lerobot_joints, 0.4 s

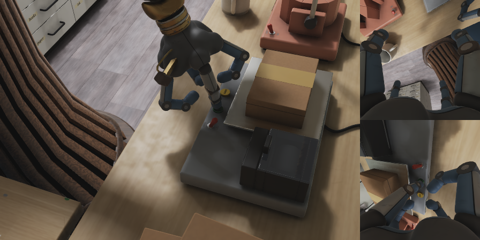R joints -89 37 134 100 -15 -51 -164, 524 -289 56, 40 -15 -90, -35 88 -31, 14, tips 0 1 178, 34 0 132, 0 35 132, -34 0 132. L joints 38 33 -93 107 34 -102 154, 497 -4 225, 0 0 -100, 0 -100 0, 195, tips 0 110 179, 110 0 179, 0 -110 179, -110 0 179. Torso joints 655. Camera 490 -921 660, -4 69 -72, 100 2 -4
{"right_j1.pos": -89.3, "right_j2.pos": 36.9, "right_j3.pos": 133.7, "right_j4.pos": 100.3, "right_j5.pos": -14.7, "right_j6.pos": -51.4, "right_j7.pos": -163.5, "right_grip.pos": 7, "right_thumb_x.pos": 0.0, "right_thumb_y.pos": 0.8, "right_thumb_z.pos": 178.2, "right_index_x.pos": 34.1, "right_index_y.pos": 0.0, "right_index_z.pos": 132.1, "right_middle_x.pos": 0.2, "right_middle_y.pos": 34.5, "right_middle_z.pos": 132.3, "right_ring_x.pos": -34.1, "right_ring_y.pos": 0.1, "right_ring_z.pos": 132.0, "left_j1.pos": 37.7, "left_j2.pos": 32.8, "left_j3.pos": -93.3, "left_j4.pos": 106.7, "left_j5.pos": 33.6, "left_j6.pos": -102.2, "left_j7.pos": 154.2, "left_grip.pos": 100, "left_thumb_x.pos": 0.0, "left_thumb_y.pos": 109.8, "left_thumb_z.pos": 178.8, "left_index_x.pos": 109.8, "left_index_y.pos": 0.0, "left_index_z.pos": 178.8, "left_middle_x.pos": 0.0, "left_middle_y.pos": -109.8, "left_middle_z.pos": 178.8, "left_ring_x.pos": -109.8, "left_ring_y.pos": 0.0, "left_ring_z.pos": 178.8, "t1.pos": 654.8}

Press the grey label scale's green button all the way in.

{"right_j1.pos": -91.3, "right_j2.pos": 39.1, "right_j3.pos": 134.5, "right_j4.pos": 106.1, "right_j5.pos": -15.3, "right_j6.pos": -55.4, "right_j7.pos": -163.9, "right_grip.pos": 8, "right_thumb_x.pos": 0.0, "right_thumb_y.pos": -1.0, "right_thumb_z.pos": 179.2, "right_index_x.pos": 34.0, "right_index_y.pos": 0.1, "right_index_z.pos": 132.2, "right_middle_x.pos": 0.1, "right_middle_y.pos": 34.5, "right_middle_z.pos": 132.3, "right_ring_x.pos": -34.2, "right_ring_y.pos": 0.1, "right_ring_z.pos": 132.0, "left_j1.pos": 37.8, "left_j2.pos": 32.8, "left_j3.pos": -93.4, "left_j4.pos": 106.9, "left_j5.pos": 33.5, "left_j6.pos": -102.3, "left_j7.pos": 154.3, "left_grip.pos": 100, "left_thumb_x.pos": 0.0, "left_thumb_y.pos": 109.8, "left_thumb_z.pos": 178.8, "left_index_x.pos": 109.8, "left_index_y.pos": 0.0, "left_index_z.pos": 178.8, "left_middle_x.pos": 0.0, "left_middle_y.pos": -109.8, "left_middle_z.pos": 178.8, "left_ring_x.pos": -109.8, "left_ring_y.pos": 0.0, "left_ring_z.pos": 178.8, "t1.pos": 654.5}
